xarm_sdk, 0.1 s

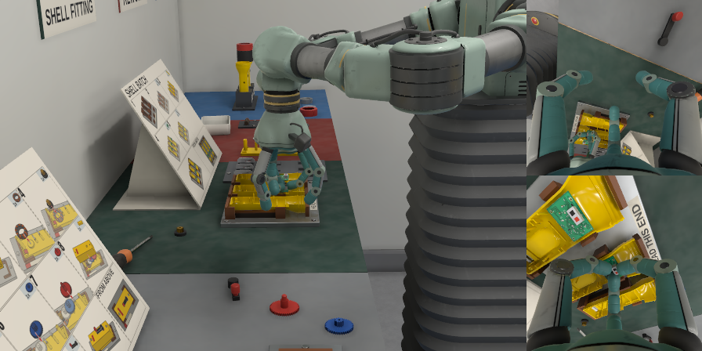R 484 -2 36, -2 0 -100, -49 87 1, 8, tips 0 -13 131, 11 6 131, -10 5 131. L 480 287 127, 0 0 -100, 62 78 0, 70, tips 0 44 147, 38 -21 147, -37 -21 147. Base. Camera 457 1388 519, 5 -95 -31, -100 -4 -3
right.set_servo_cartesian([483.8, -1.6, 35.9, 179.2, -1.1, -150.6])
right.set_gripper_position(51)
right.move_thumb(0.0, -12.7, 130.8)
right.move_index(10.9, 6.0, 131.0)
right.move_middle(-10.2, 5.4, 130.9)
left.set_servo_cartesian([480.2, 287.0, 126.9, 179.8, 0.1, 141.4])
left.set_gripper_position(422)
left.move_thumb(0.0, 43.5, 147.0)
left.move_index(37.7, -21.4, 146.9)
left.move_middle(-37.1, -21.2, 146.7)
base.move(0.0, 0.0, 0.0)

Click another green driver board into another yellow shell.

right.set_servo_cartesian([482.9, -1.3, 38.7, 178.1, -3.1, -150.6])
right.set_gripper_position(0)
right.move_thumb(0.0, -8.1, 129.8)
right.move_index(4.7, 2.6, 128.1)
right.move_middle(-3.2, 1.9, 127.7)
left.set_servo_cartesian([481.0, 287.3, 126.8, 179.7, 0.1, 141.4])
left.set_gripper_position(421)
left.move_thumb(0.0, 44.0, 147.0)
left.move_index(37.4, -21.4, 146.9)
left.move_middle(-38.0, -21.1, 147.3)
base.move(0.1, 0.0, 0.0)
